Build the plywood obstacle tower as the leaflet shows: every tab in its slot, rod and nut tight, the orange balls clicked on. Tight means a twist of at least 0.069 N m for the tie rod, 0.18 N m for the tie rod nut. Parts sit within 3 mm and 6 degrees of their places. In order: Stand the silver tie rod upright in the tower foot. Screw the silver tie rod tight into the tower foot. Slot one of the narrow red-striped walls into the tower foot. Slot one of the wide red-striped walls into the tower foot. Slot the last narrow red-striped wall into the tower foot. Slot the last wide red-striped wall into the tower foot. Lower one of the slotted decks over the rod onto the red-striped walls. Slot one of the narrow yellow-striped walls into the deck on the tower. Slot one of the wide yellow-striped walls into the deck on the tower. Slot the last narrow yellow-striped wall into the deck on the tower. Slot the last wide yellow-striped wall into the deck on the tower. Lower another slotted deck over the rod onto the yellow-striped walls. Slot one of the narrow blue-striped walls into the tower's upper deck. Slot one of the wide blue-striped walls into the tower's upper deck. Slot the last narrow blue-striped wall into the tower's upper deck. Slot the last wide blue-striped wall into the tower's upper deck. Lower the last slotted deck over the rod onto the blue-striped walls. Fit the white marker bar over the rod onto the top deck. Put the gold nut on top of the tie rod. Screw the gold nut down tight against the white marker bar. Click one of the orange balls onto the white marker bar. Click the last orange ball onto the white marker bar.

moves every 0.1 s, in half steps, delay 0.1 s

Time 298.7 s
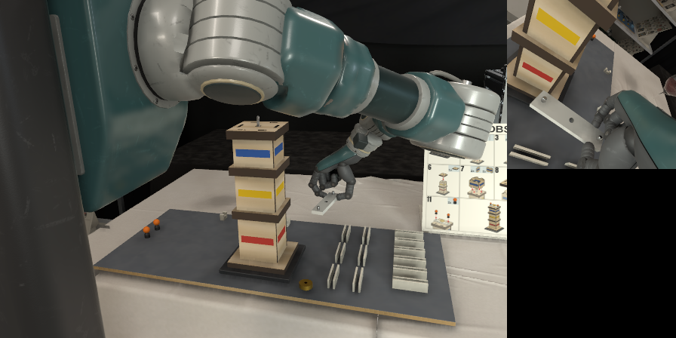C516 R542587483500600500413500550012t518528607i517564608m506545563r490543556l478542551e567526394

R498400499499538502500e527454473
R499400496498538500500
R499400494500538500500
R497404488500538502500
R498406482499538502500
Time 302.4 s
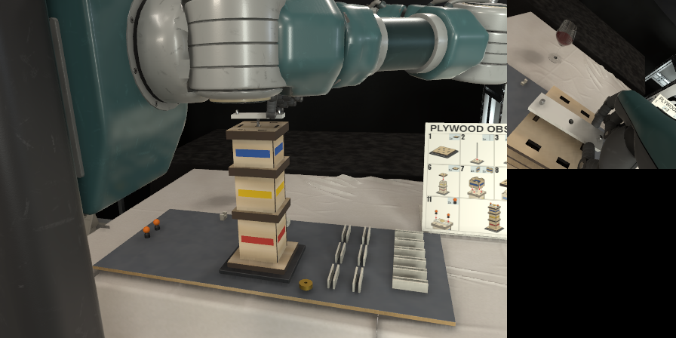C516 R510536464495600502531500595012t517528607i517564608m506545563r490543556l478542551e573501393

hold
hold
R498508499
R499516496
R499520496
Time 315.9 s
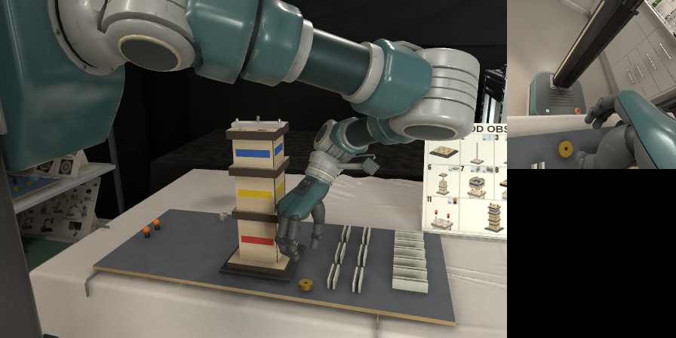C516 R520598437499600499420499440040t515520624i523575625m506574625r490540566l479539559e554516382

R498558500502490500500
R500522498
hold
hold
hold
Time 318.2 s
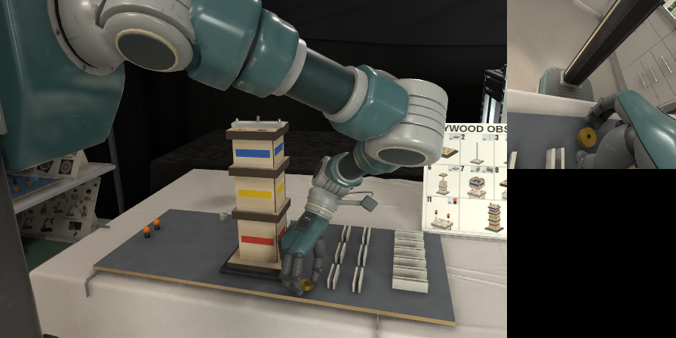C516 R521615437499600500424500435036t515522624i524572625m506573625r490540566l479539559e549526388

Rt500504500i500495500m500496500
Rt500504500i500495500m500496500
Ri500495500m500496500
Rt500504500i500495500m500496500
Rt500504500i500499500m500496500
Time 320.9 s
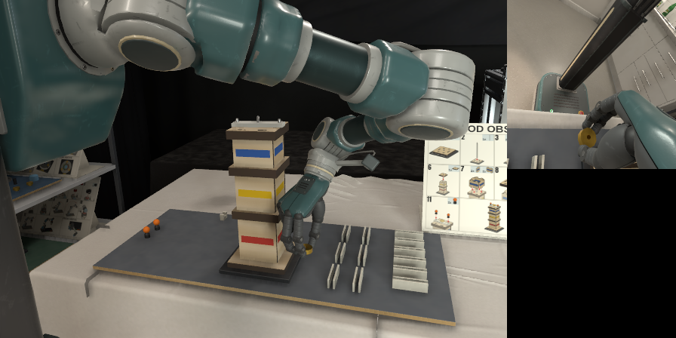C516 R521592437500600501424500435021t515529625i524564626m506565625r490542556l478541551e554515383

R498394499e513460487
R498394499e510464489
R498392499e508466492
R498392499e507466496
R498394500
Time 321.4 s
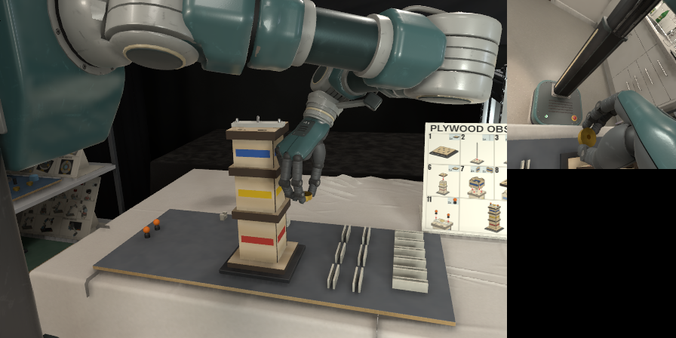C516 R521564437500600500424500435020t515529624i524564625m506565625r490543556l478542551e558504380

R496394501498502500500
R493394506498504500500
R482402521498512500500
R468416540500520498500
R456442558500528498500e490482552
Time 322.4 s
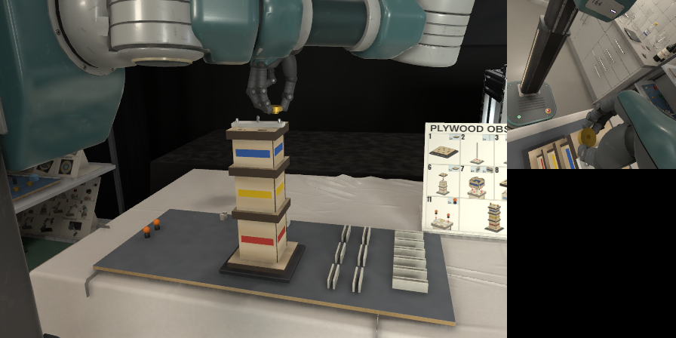C516 R508527457500600498407499464020t516529624i524564625m506565625r490543556l478542551e555494395

R464504548500524500500
R481522523502512500500
R493522504
hold
R498500499
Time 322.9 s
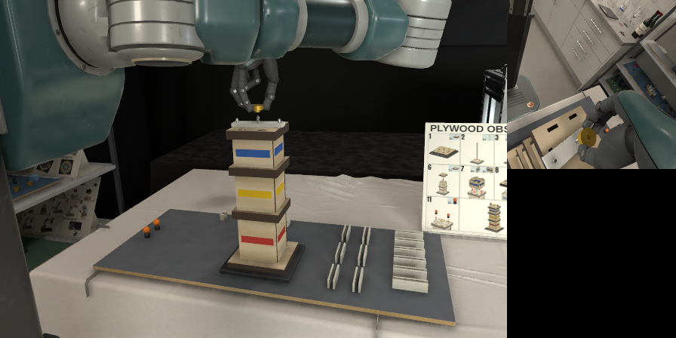C516 R501528467500600498402500481020t516529624i524564625m506565625r490543556l478542551e552495402

hold
Rt500511497
hold
hold
R497500497
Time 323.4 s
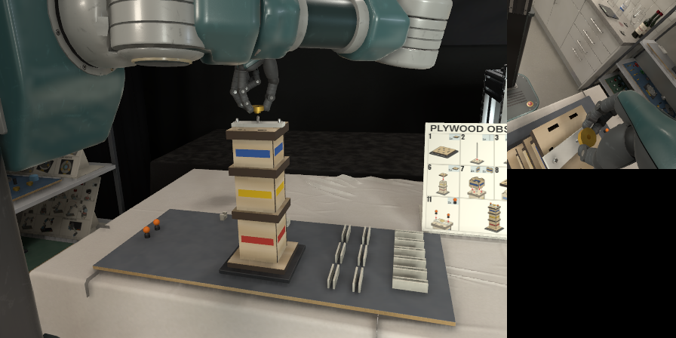C516 R501528468500600499402500481020t515529624i524564625m506565625r490543556l478542551e552495402

hold
Rt501507498i499495499m500497499
hold
hold
R496504499498500500500i499496499l500500501
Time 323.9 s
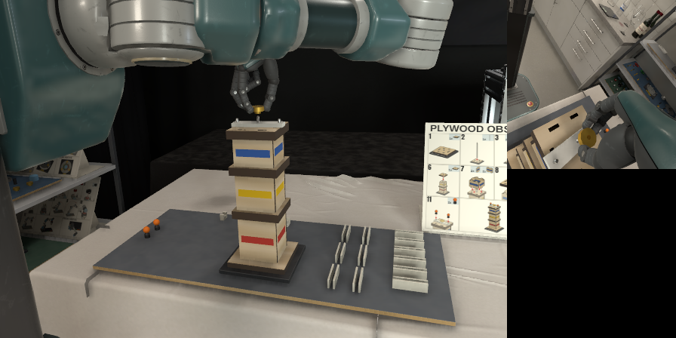C516 R501529467500600499402500481021t515529624i524564626m506565625r490543556l478542551e552495402

R496510499
R498512499
R498510499
hold
hold
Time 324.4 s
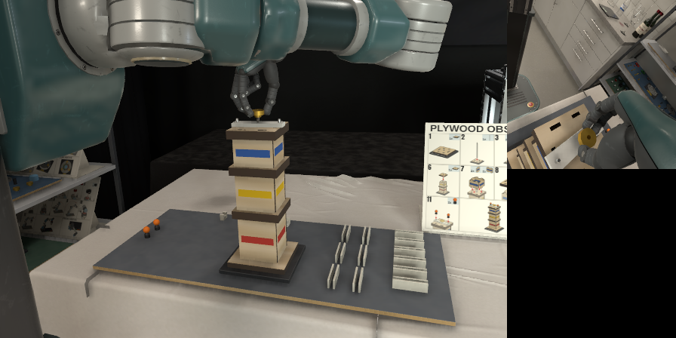C516 R501531467500600498402499481021t515529624i524564626m506565625r490543556l478542551e552496402

R498500499
hold
hold
R498504499
R496508499
hold
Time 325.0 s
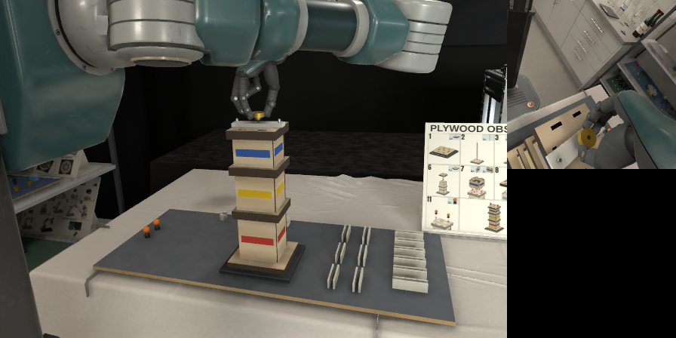C516 R501532467500600498402499481021t515529624i524564626m506565625r490543556l478542551e552496402

R498502499
R498500499
hold
R498500499500502500500t501510497i499494498l501500500
R498500499502510500500t501511497m500496499
R498500499504524499500
R498500499504556499500t501511497e523490447
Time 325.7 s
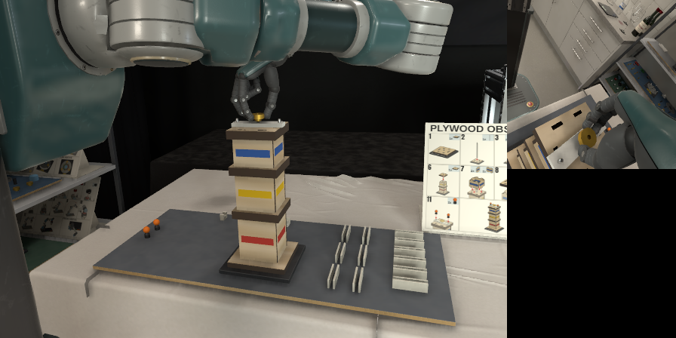C516 R501533467500600499401499486020t515529624i524564625m507565625r490543556l478542551e553497399

R498500499502586500500t501512497i499493498m499495498
R497500497500600500500
R498500499500602500500t502513497i499492498m500494498
R498500499500600500500
R496500499500596500500
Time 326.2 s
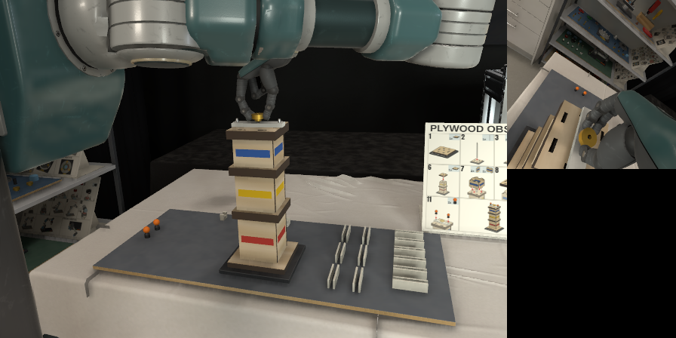C516 R501533467500600499415500553019t514529624i524563625m506564625r490543556l478542551e558494385

R496500499500594500500
R496500499500594500500
R496500499500596500500
R496500499500600500500
R496500499500604498500t504513496
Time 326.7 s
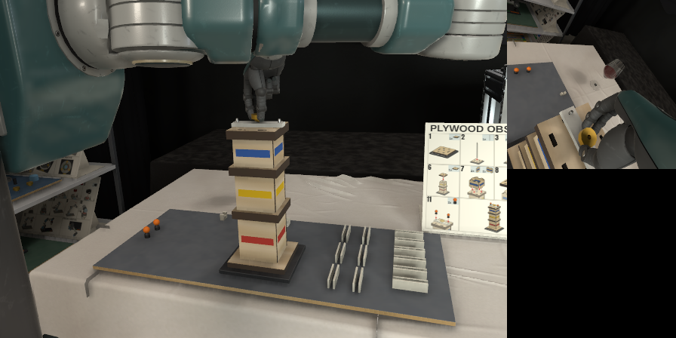C516 R501533467499600499484501599019t514529624i525563625m507564625r490543556l478542551e559492381

R496500499500604498500
R496500501500604498500
R496500499500604498500e460490600
R496500499498604499500e457456596
R496500499498604499500
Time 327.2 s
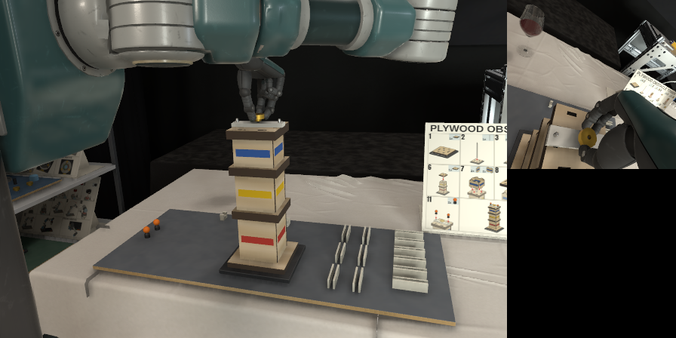C516 R501533467499600501569500572019t514529624i525563625m507564625r490543556l478542551e552493402

R498500499498578499500
R498500499498538499500e479444525
hold
hold
Rt504511498i498494498m500496499
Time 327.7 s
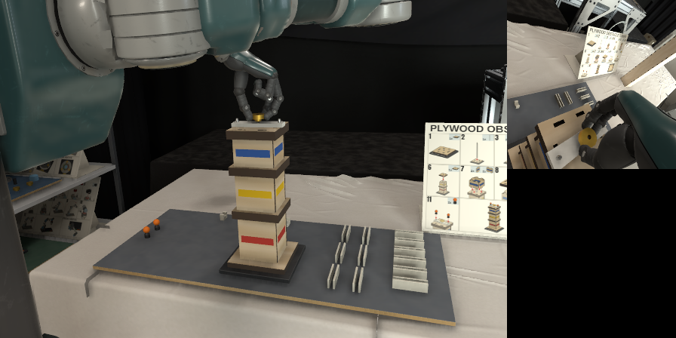C516 R501533467500600501596500527019t514529624i525563625m506564625r490543556l478542551e545481414

R496498499498494500500t502505499i499497499m500498499
R496496499498482500500t499500500i501500500m500501500e507480486
R498496499500448500500t500499500i500501500e520450456
R498496499500412500500t500499500i500502500m500501500e537456423
R497498497500394500500t500498500i500503500m500502500
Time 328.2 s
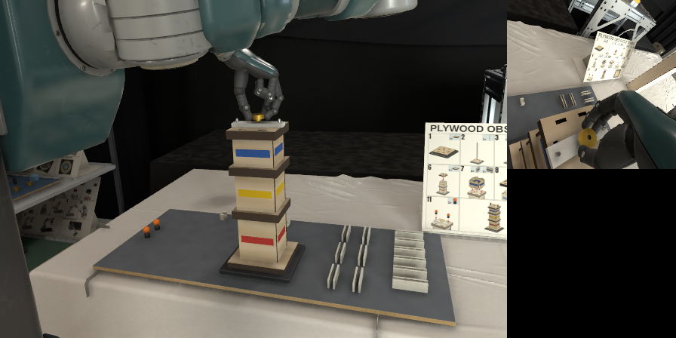C516 R500533468499600500590501543022t514528624i525564625m506566625r490543556l478542551e547476411

R499500496500390500500t499497500i500504500m500503500
R500498498502390500500m500503500
R498498499502392501500i500503500r500499502l500499501
R496498499500398502500t500499500i499502500r500499504l500498503
R498498499500406502500l501498506
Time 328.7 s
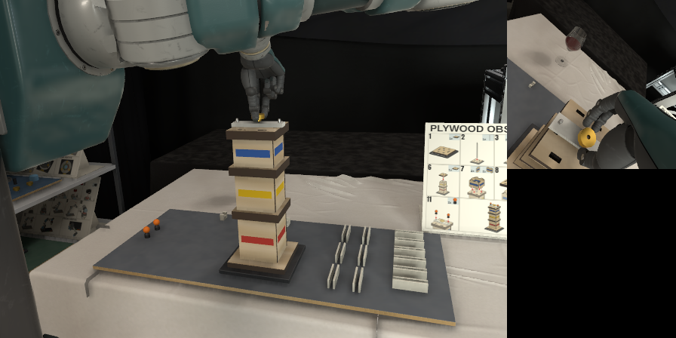C516 R501532467500600499517501599029t514525624i525568625m506569625r490542556l478542551e557478386

R498498500502410501500r500499506l500500504
R498498500502414501500t501500500l501500502
R500498500500414502500r500500503l500500502e500506502
R498500500500414502500r500500502
R496498501500412502500r500500502e493506539
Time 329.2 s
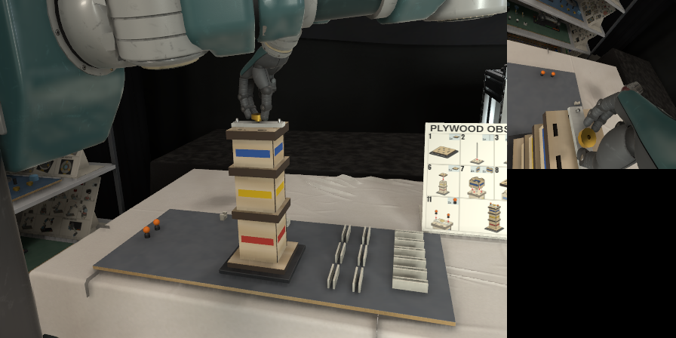C516 R501532467500600499440501580030t515524624i524570625m506569625r490541563l478540557e559481379

R498500499500408500500l500500501
R498498499500398500500r500500502
R496500499500392500500l501500501e475512584
R496500499500388500500
R496500499500388500500l501499501e458502594
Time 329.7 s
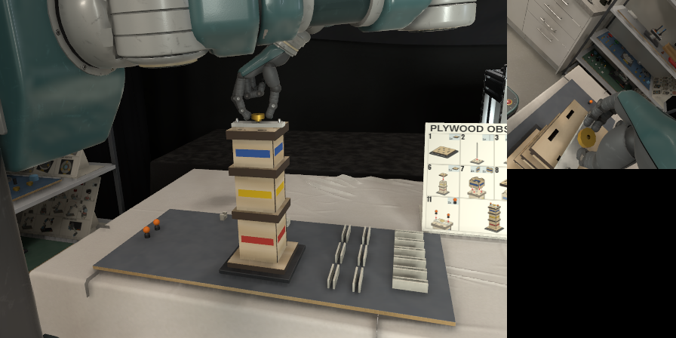C516 R501532467500600499400500506030t515524624i524570625m506569625r490541566l478540559e555484394

R498500499500388500500
R498498499500388498500e450496584
R497500497500388498500e450488574
R498500499500388498500e448460566
R498498499501388496500e445430556
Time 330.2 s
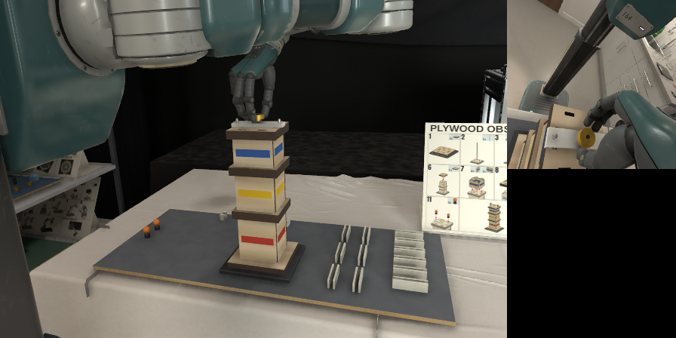C516 R500533467499600500441499419030t515524624i524570625m506569625r490541566l479539560e544483416

R498496499501406496500e451420538
R499498496499446496500
hold
hold
R498500500500500500500
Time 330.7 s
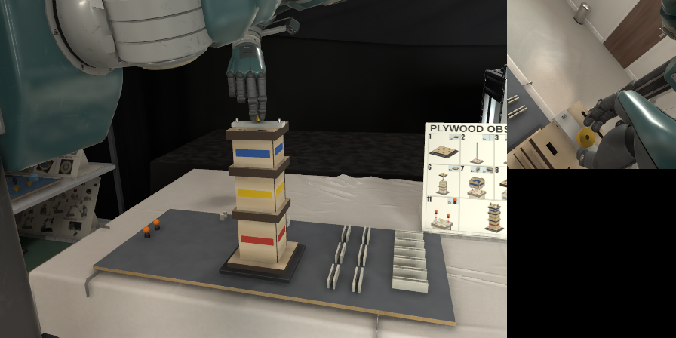C516 R501532467500600500501500400030t515524624i524570625m506569625r490541566l479539560e535471424

hold
hold
hold
R498500499500502500500t500501500i500498500m500498500e498490499
R498500499500506500500t500505500i500495500m500495500e496484499
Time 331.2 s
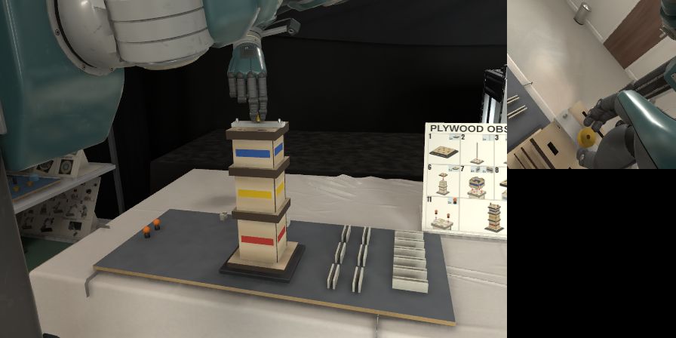C516 R501532467500600499501499400030t515524624i524570625m506569625r490541566l479539560e535471424

R498498499500510500500e498488499
R498498499500518500500t500504500i500495500m500495500e501490496
R498498499500530500500t500499500i500495500m500495500
R497500497500546498500t500503499i500499499m500499499
R498500499502570500500t501509498i499497499m500497498r500500498l500500499e527508473
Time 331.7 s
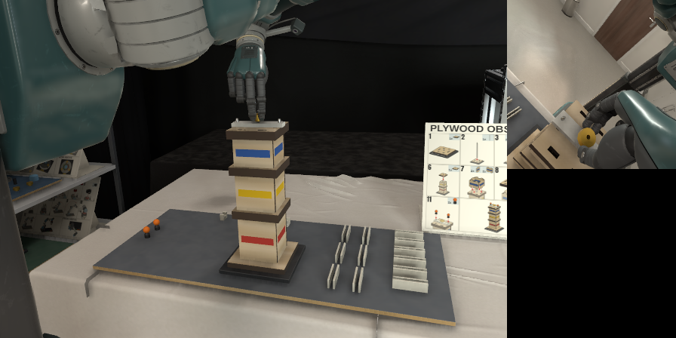C516 R501532467500600499487499401023t515527625i524564626m507564626r490541566l479539560e535468423

R498500499502592500500t502515496i499496498m499495497r500500497l500500497
R498498499500604500500t502511497i499496499l501500497
R497498497500606500500r500500497
R497498497500606500500t502511498i499495499r500500497l501501497e548504425
R497498497502604500500t501512497m500493498
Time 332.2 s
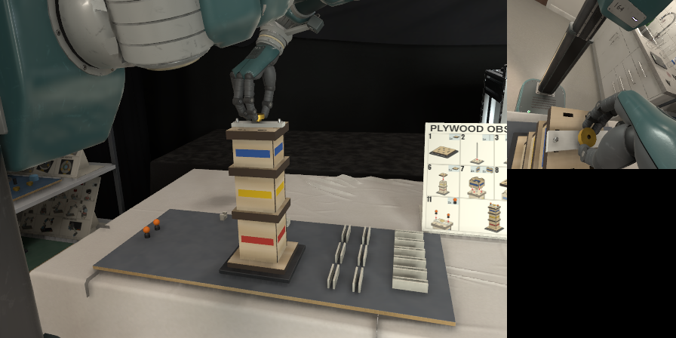C516 R501533467501600499415500448020t515529624i524564625m506565625r490541563l479539557e548470407

R498498499502604500500t502513497i499494499r500500497e539490413
R498498499502606500500t502514496i499493498m500492497r500500497l500500498
R498498499502606500500m500492497l500500498e525482414
R498500499502604500500r500501497l500500498
R496498499502594501500e505464441
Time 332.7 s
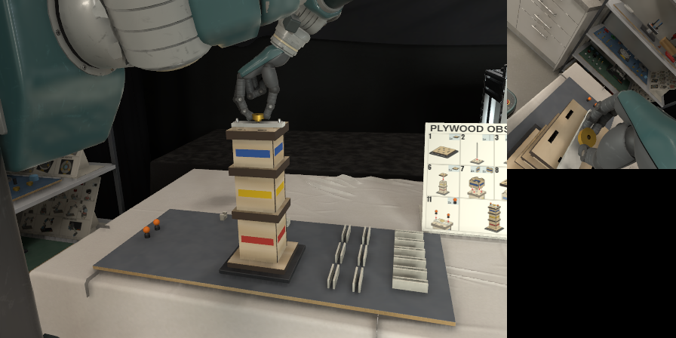C516 R501533467501600499405501530020t515529624i524563625m506565625r490540559l479540553e554467389

R496498499502582501500
R496498499500574500500t501513496i499494498r499501499l500501499
R496498499500566500500t501511497i499495499m500493498e475434489
R495498497500560500500t501510498i499496499m500494498e477448497
R495500497500558498500r500501499l500501499e492482500
